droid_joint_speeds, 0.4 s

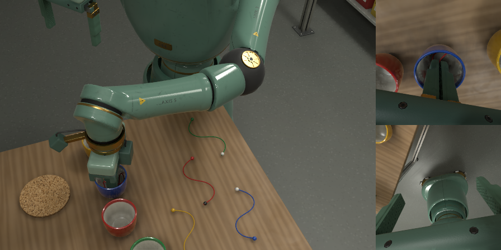R joints 129 18 -91 98 -105 114 -138, 474 -33 206, 0 0 -100, 0 -100 0, 110. L joints 92 21 -67 62 113 -123 13, 659 177 36, 0 -1 -100, -92 -40 0, 2. Torso joints 188. Camera 1043 533 771, -60 -30 -74, -48 88 3

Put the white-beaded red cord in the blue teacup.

[0.00, 0.00, 0.00, 0.00, 0.00, 0.00, 0.00, 0.00, 0.00, 0.00, 0.00, 0.00, 0.00, 0.00, 0.00, 0.87, 0.000]
